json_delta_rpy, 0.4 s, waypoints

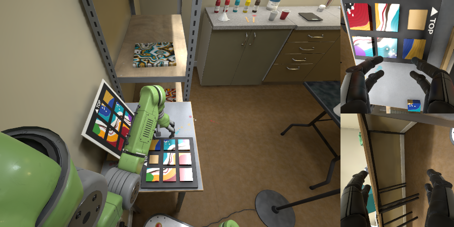R -13 -262 668, -90 -26 -36, 35 10 -93, 126, tips 18 -74 147, 18 74 147, -18 74 147, -18 -74 147. L 464 202 927, 3 -10 -100, -37 92 -10, 62, tips 18 39 146, 18 -39 147, -18 -39 147, -18 39 146. Base. Head 20 51. Camera 103 27 1579, 59 22 -78, 35 -94 0

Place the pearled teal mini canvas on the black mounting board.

{"right": {"position": {"x": -0.1, "y": 0.0, "z": -0.1}}, "left": {"position": {"x": 125.5, "y": 103.9, "z": -2.2}, "rotation": {"roll": 3.5, "pitch": 1.1, "yaw": 4.6}, "thumb": {"thumb_x": 0.0, "thumb_y": 0.0, "thumb_z": -0.1}, "index": {"index_x": 0.0, "index_y": 0.4, "index_z": 0.3}, "middle": {"middle_x": 0.0, "middle_y": -0.2, "middle_z": -0.8}, "ring": {"ring_x": 0.0, "ring_y": 0.1, "ring_z": -0.1}}, "base": {"forward": 0.0, "left": -0.1, "turn_left": 0.0}, "head": {"pan": -0.2, "tilt": 0.0}}
